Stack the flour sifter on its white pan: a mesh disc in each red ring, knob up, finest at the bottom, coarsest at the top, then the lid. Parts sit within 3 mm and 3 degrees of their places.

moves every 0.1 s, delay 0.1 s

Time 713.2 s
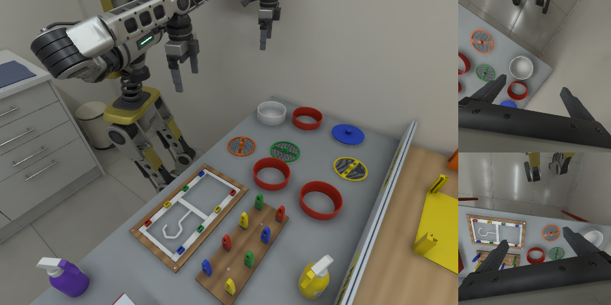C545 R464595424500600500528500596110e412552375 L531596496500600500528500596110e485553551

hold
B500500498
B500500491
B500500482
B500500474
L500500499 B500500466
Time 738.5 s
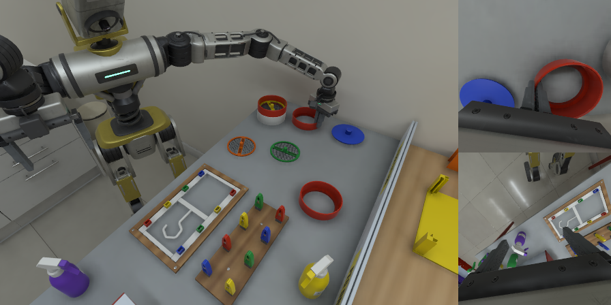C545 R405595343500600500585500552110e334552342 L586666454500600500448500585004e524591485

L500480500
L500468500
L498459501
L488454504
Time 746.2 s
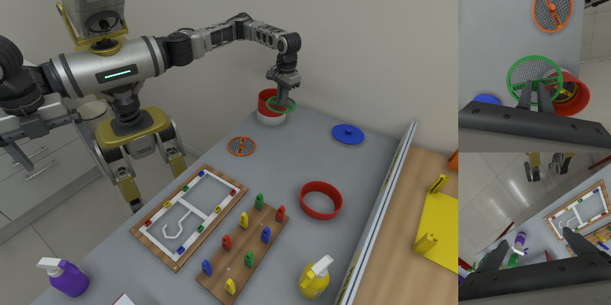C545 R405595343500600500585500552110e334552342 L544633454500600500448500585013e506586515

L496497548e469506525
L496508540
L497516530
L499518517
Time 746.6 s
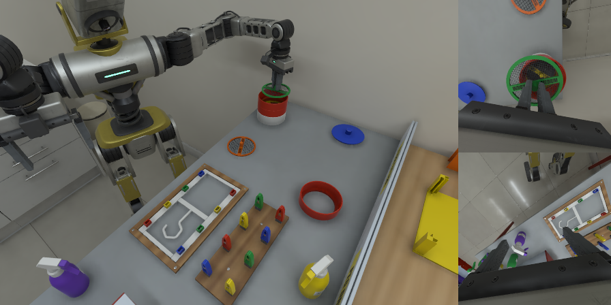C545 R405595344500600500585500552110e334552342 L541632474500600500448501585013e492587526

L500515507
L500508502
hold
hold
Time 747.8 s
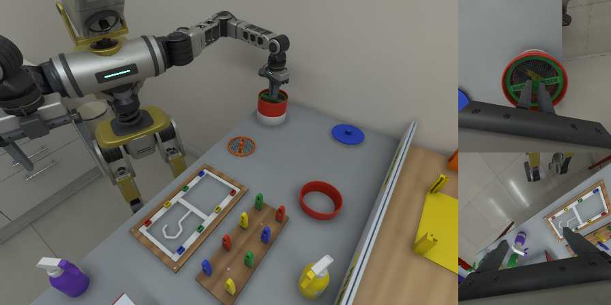C545 R405595343500600500585500552110e334552342 L541646478500600500448500585013e488587528

L500508500
L500505500e500503500
L500503500e500503500
Le500501500
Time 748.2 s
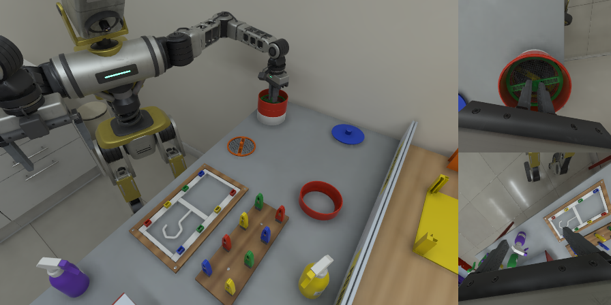C545 R405596343500600500585500552110e334552342 L541649478500600500448500585013e489587528

hold
hold
L500501500500500500522
hold
hold
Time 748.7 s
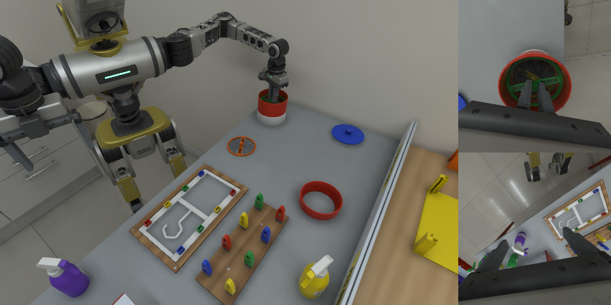C545 R405595343500600500585500552110e334553342 L541649478500600500448500585026e489588528

hold
L500495500
L500487500
L500480496
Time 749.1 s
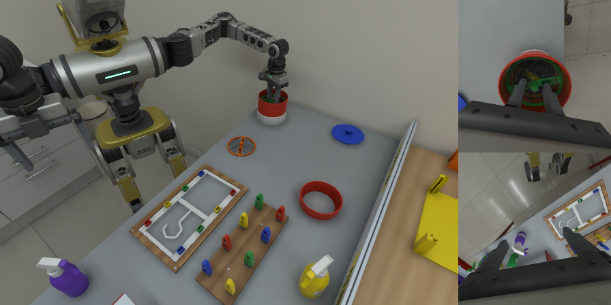C545 R405595343500600500585500552110e334553342 L541648478500600500448500585035e489588528

L501476489
L503479477
L505487463e527500481
L506494453e533503474
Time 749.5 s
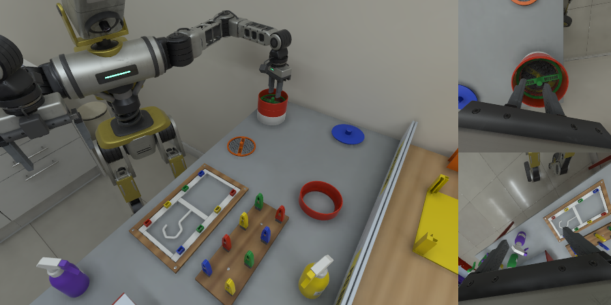C545 R405595344500600500585500552110e334553342 L541639473500600500448500585035e492586526

L507498449
L507501448
L506503448
L506503447
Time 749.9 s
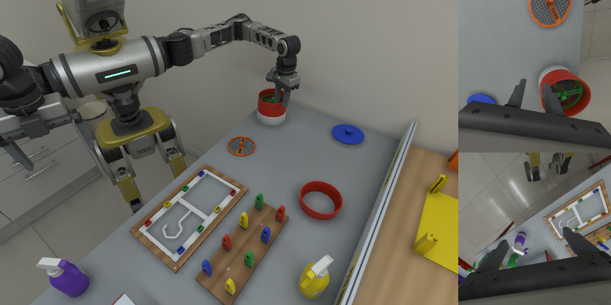C545 R405595343500600500585500552110e334552342 L545638451500600500448500585035e508586513

L507504447
L507506448
L507507448
L507508448
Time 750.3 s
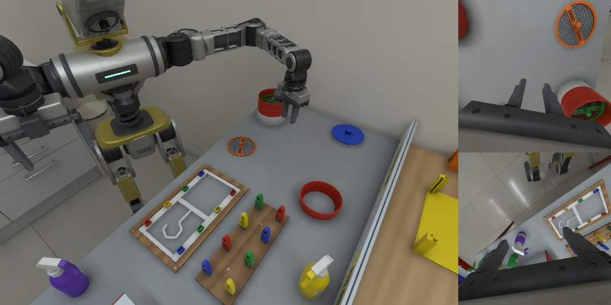C545 R405595343500600500585500552110e334552342 L549640428500600501448499585035e520586494

L506508449
L506509449e509500451
L507511449e506498449
L507512449
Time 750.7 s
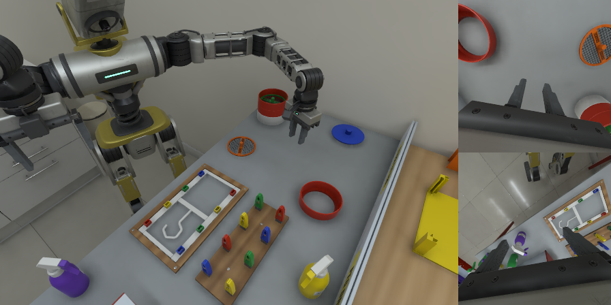C545 R405595343500600500585500552110e334552342 L552643405500600501448499585035e527586472

L507514450
L506515454
L505517461
L504516472
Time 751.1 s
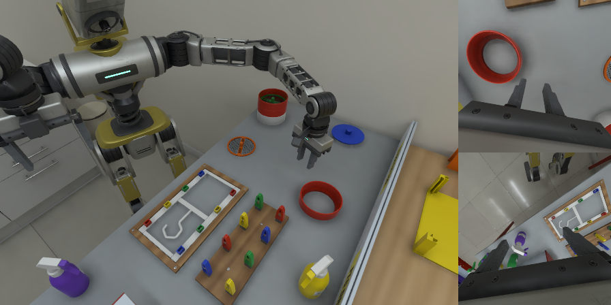C545 R405595343500600500585500552110e334552342 L555650383499600501448499585035e526588449

L503515484
L502510493
L501505498
hold
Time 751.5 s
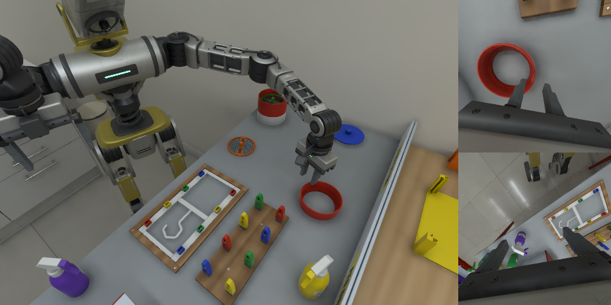C545 R405595343500600500585500552110e334552342 L557655375500600500448499585035e523592438

hold
L501508500
L501516500
L500519500
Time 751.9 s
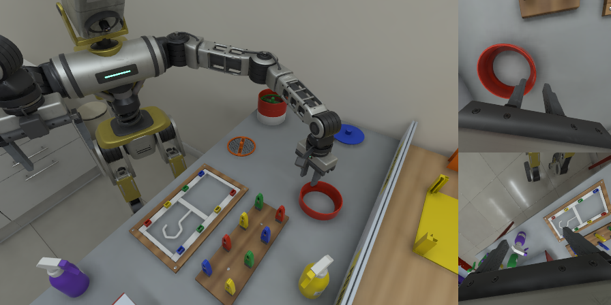C545 R405595343500600500585500552110e334552342 L557657374500600500448500585035e523593437

L500518500
L500514500
L500509500
L500504500
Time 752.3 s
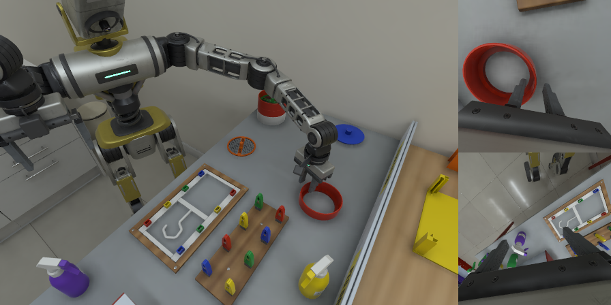C545 R405595343500600500585500552110e334552342 L557665374500600500448500585035e522596436

hold
hold
L500500500500500500465
hold
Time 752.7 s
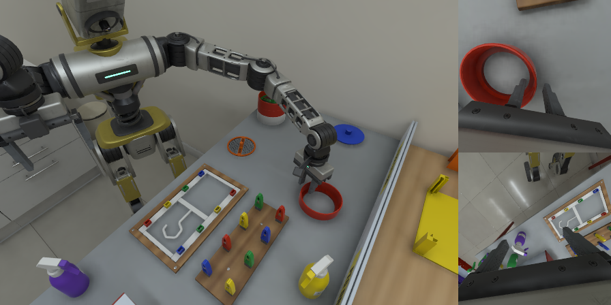C545 R405595343500600500585500552110e334552342 L557666374500600500448500585035e522597436

hold
hold
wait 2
L500492503500501500500
L500483507500503500500
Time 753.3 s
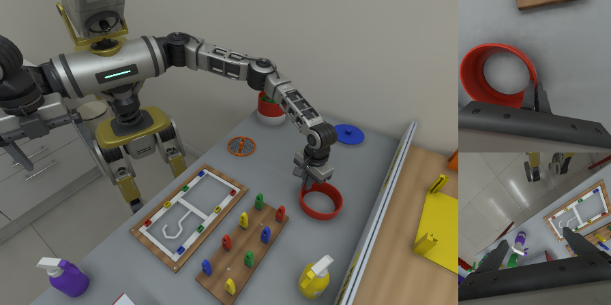C545 R405595343500600500585500552110e334552342 L557666374500600500448500585004e522597436

L499476516500504500500e510485523
L497474527500505500500e513483535
L495474538500505500500
L495476545500506501500
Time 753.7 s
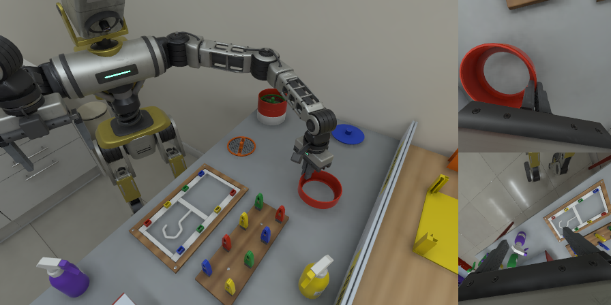C545 R405596343500600500585500552110e334553342 L556657382501600500453500588004e526591446

L495479548500506501500
L494481549500506501500
L494482549500506500500
L495484550501505500500
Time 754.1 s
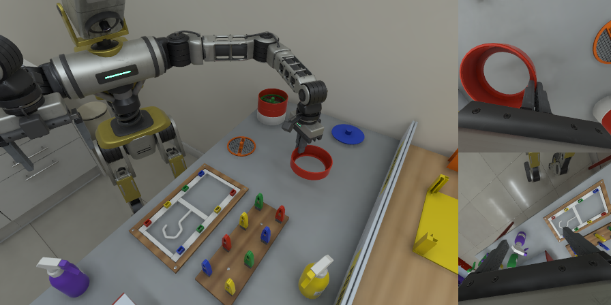C545 R405595343500600500585500552110e334553342 L553647402500600499461501592004e527587470

L495486551501505501500
L495487551500506501500
L495487551500506500500
L495488551500506500500
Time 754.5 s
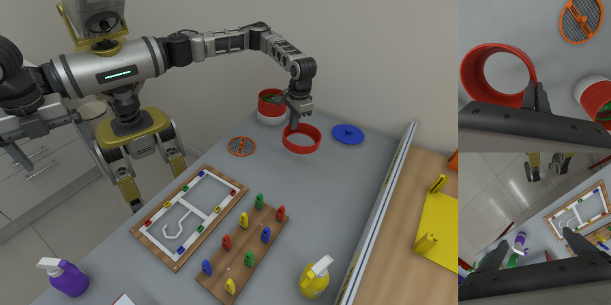C545 R405595343500600500585500552110e334553342 L550641424500600500469500595004e522586491

L494489551501506500500
L494490551501505500500
Re500500499 L495491551500505501500e472504536
L495492551500506501500
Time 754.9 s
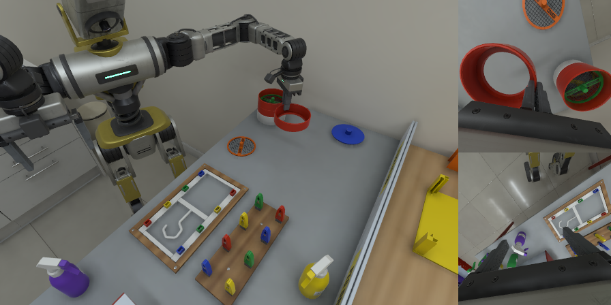C545 R405595343500600500585500552110e334553342 L547636447501600500478500598004e511586510

L494494551501506500500
L494495552501506500500
L495496552500505500500e466504525
L495498551500505500500e466505522
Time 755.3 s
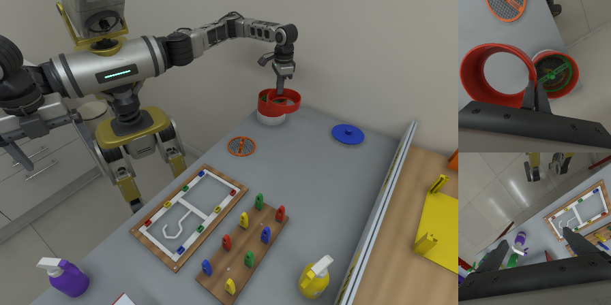C545 R405595343500600500585500552110e334553342 L544633470500600500487500599004e496587523

L495501545500506500500e470504517
L496504537500506500500e476504512
L498507525501504500500e485502507
L499509515501502500500
